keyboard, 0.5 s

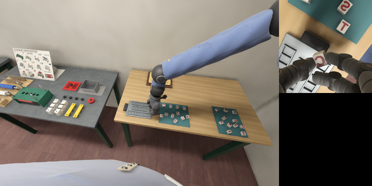R 91 720 429, -3 100 4, 30 5 -95, 4, tips 0 -28 178, 15 8 176, -15 -11 160. Base. Camera 796, 0 77 64, 100 0 0

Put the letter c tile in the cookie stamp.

> a23 f11 s14 i1 q33 j1 x4
